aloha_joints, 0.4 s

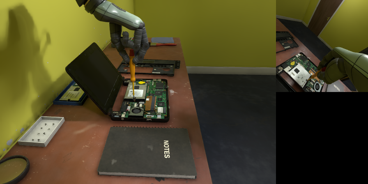R joints -76 46 25 -15 -109 156, 269 480 165, -1 -7 -100, 17 -98 7, 4, tips 20 44 148, 30 66 150, 8 69 150, -14 52 67. Torso joints 818. Camera -289 379 359, 86 13 -49, 13 -99 -4
[-1.330, 0.810, 0.434, -0.265, -1.907, 2.722, 0.04, 0.020, 0.044, 0.148, 0.030, 0.066, 0.150, 0.008, 0.069, 0.150, -0.014, 0.052, 0.067, 0.818]

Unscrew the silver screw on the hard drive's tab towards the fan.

[-1.328, 0.792, 0.475, -0.268, -1.927, 2.714, 0.00, 0.020, 0.056, 0.145, 0.029, 0.059, 0.147, 0.008, 0.063, 0.147, -0.014, 0.051, 0.068, 0.818]
